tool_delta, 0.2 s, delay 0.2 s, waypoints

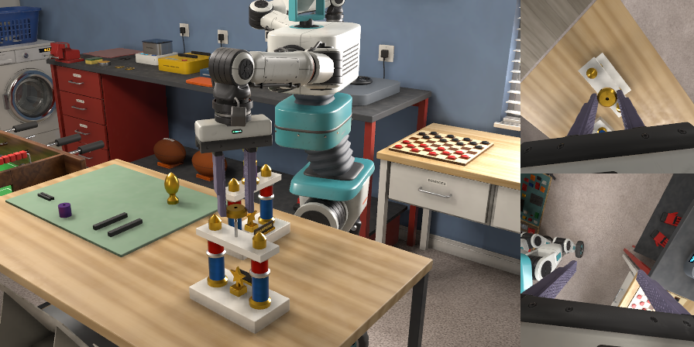R 275 413 2231, 0 100 0, 40 0 92, 128. L -51 435 976, 0 100 0, -95 0 -30, 41. Base. Camera 1506, 0 35 94, 100 1 0

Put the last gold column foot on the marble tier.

R500500500 L500500513500500499490 B500500500
